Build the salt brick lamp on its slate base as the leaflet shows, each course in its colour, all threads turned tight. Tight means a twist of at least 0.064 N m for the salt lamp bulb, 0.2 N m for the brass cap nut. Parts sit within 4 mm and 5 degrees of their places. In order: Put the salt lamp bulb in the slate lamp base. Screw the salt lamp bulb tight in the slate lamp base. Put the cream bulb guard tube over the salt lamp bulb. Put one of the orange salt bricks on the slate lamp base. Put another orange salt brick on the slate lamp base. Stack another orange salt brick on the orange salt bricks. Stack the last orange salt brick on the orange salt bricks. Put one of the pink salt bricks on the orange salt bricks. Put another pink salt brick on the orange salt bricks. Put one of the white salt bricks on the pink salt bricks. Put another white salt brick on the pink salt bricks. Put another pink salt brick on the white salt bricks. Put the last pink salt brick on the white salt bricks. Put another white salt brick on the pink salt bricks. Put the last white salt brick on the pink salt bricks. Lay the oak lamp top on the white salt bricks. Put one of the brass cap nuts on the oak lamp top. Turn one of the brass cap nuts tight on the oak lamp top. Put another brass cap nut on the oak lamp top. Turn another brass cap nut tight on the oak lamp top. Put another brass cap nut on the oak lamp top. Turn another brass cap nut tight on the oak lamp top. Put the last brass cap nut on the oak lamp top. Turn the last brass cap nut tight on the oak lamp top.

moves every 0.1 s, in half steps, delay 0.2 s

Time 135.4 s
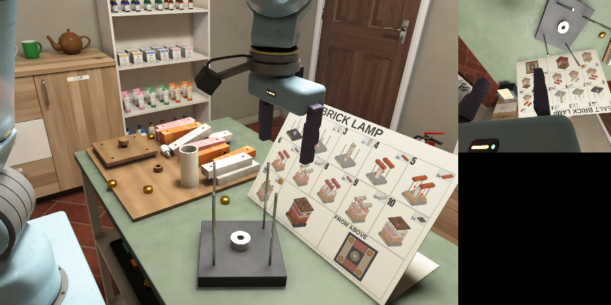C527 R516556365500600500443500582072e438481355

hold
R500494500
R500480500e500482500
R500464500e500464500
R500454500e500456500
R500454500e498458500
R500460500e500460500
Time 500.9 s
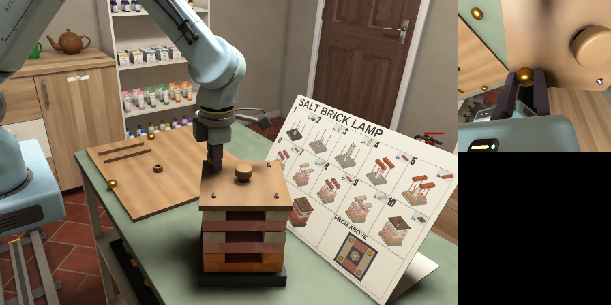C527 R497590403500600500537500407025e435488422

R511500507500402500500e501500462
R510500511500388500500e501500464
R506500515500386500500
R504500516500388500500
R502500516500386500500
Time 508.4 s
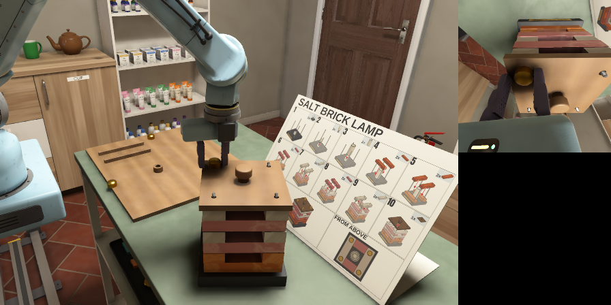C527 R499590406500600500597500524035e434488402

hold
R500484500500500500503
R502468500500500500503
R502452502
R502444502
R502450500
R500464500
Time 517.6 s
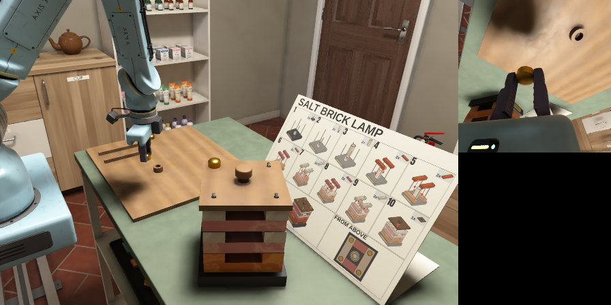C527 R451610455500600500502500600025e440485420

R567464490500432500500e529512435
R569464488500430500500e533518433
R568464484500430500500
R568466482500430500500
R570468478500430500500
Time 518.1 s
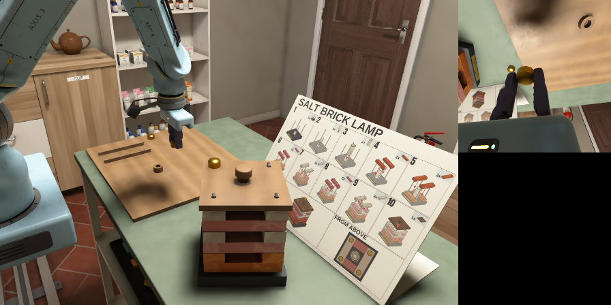C527 R469599452500600500442500581025e448487400

R569468472500430502500
R566470468500430500500
R566472464500430500500e518522453
R563474459500428500500e517524451
R561478449500428500500
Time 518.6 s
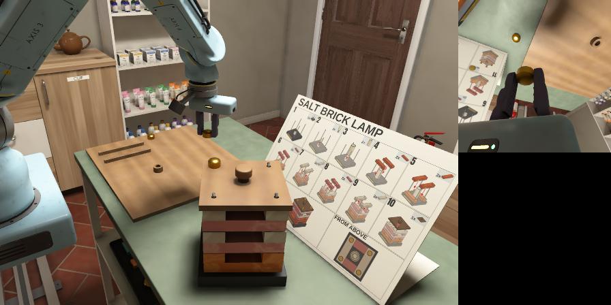C527 R488590445500600500404500528025e453491387

R557480443500426500500
R552484438500426500500
R547488431502426500500
R540490428500426502500e502520445
R538494426500426500500e500522445
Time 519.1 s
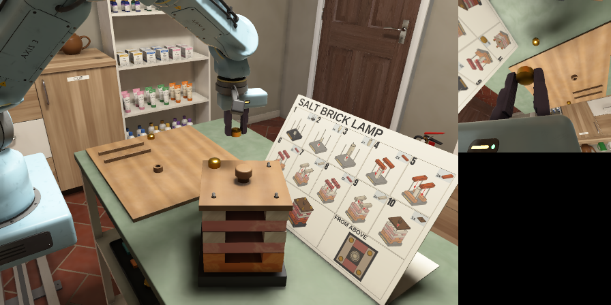C527 R505584430500600500408500460025e456497374

R533496431500432500500e497518452
R524498444500446500500
R515500462500464500500
R508500483500482500500
hold
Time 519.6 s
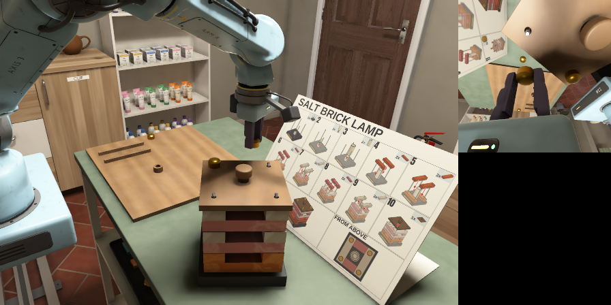C527 R514582410500600500453500412025e456502360

hold
hold
hold
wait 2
R509504491
R520510483
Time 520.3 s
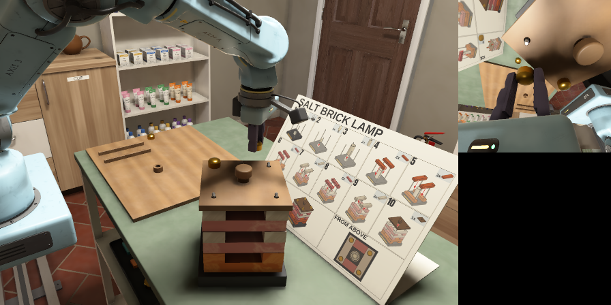C527 R515582409500600500457500410025e456502360

R527514478
R527516478
R520514483
R511510490
hold
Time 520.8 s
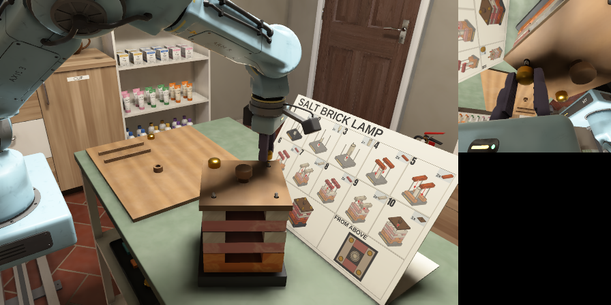C527 R521586404500600500457500410025e458505359

hold
R500500500
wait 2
R500504500
R500508500
R500508500
R500508502
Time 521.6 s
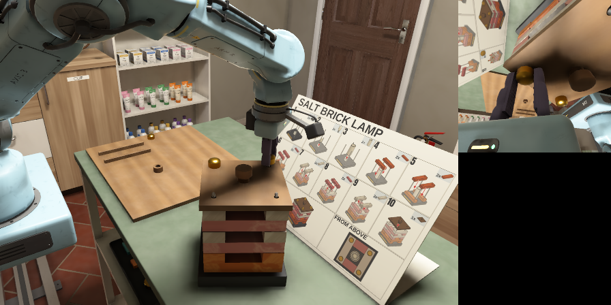C527 R521588403500600500457500410025e459507358

R500508502
R500508500
hold
R500500500
hold
hold
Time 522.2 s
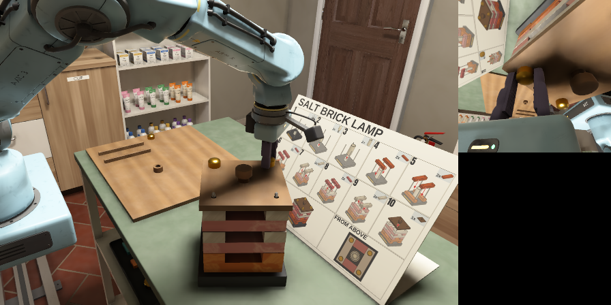C527 R521588403500600500457500410025e459507358

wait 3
R498502502500512500500
R496504503500532500500
R495504505500562502500e491468540
R493504507500588500500e484448569
R493504509498600500500e486458561
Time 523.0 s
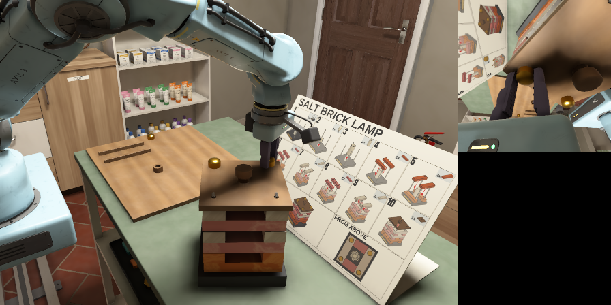C527 R521588404500600501442500419025e459507359

R495504509498602500500
R497504510498604500500
R499504510498604500500
R501504510500604500500
R503504510500606500500
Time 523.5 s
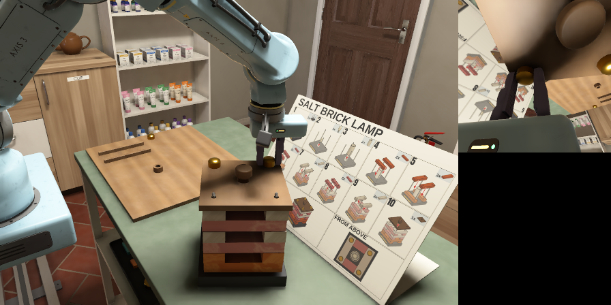C527 R520589406500600500400500500025e456497373

R505502509498610502500e503496532
R507502507498608502500
R509502505500608500500
R510502503500610500500
R510502501500612500500
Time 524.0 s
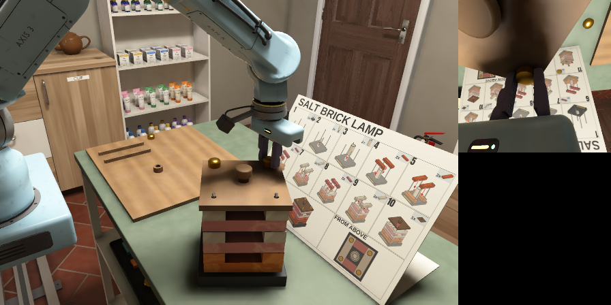C527 R521589409500600500448500585025e456495382

R512502498500612500500
R512502496498612502500e504502530
R509502493498612502500e504504526
R509502491500612500500
R507502489500614500500
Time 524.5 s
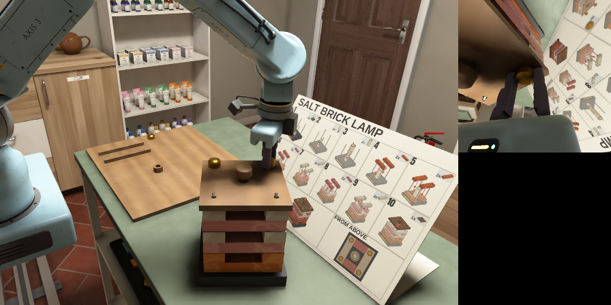C527 R524589409500600500549500587025e456494392

R504502487498612500500
R502500488498612500500
R500498488500612500500
R498498486500612500500e495498525
R496496488500612502500
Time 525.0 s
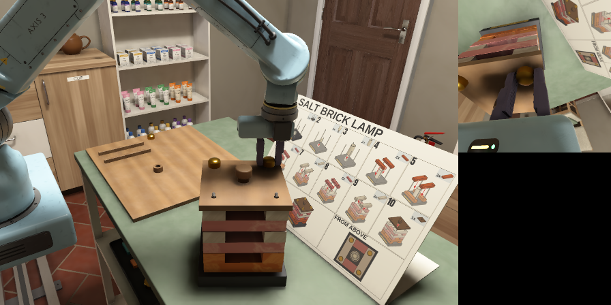C527 R526589406500600500600500498025e456494400

R492494489500612502500
R491494491498614500500
R489492493500612500500
R491492495500598500500
R495492497500556500500
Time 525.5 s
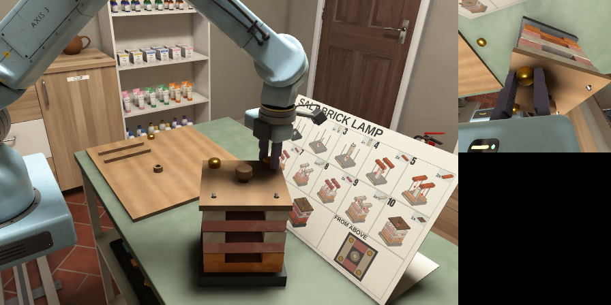C527 R524589404500600500545500411025e455494409

R500492498500516500500
hold
hold
R503496495500488500510e500496484
R505498493500470500508
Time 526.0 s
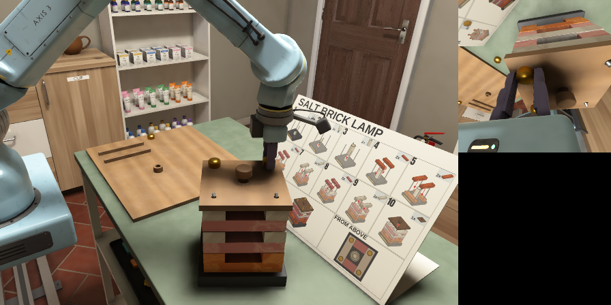C527 R523589403499600500511500401025e454495414

R509500495502436500500
R511504505502402500500
R512502510500388500500
R510500513500386500500
R508500515500388500500
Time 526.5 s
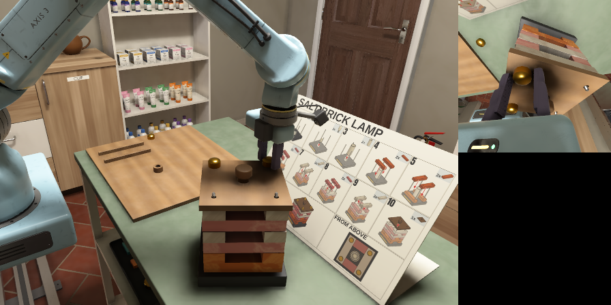C527 R525589403500600500571500430033e456494407

R506500513500386500500
R502500514500388500500e505502465
R498502516500386500500
R494500515502386500500
R490500516500386502500
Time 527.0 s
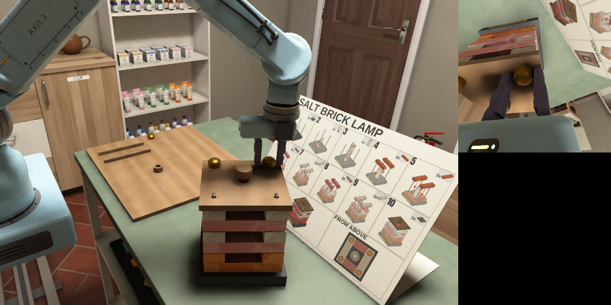C527 R527589407500600500598500519033e457495400

R489500510500386500500
R487500508500386500500
R484500504500388500500e499498464
R484500502500390500500
R486500498500388500500
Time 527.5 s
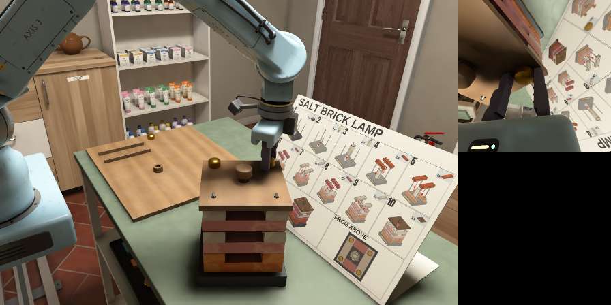C527 R524589410500600500529500596033e456494392

R486500498500388500500
R487502494500390502500
R488500490502390502500
R490500489502392500500e500508456
R494500487500392500500
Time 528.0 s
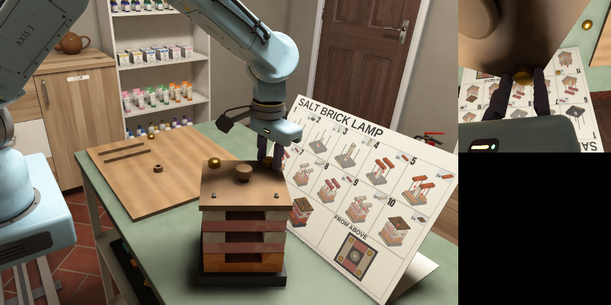C527 R520589409499600500430500572033e456494383

R498500486500394500500
R498500486502396500500
R500500486502398500500
R504502487500400500500
R509502491500402500500e509526462
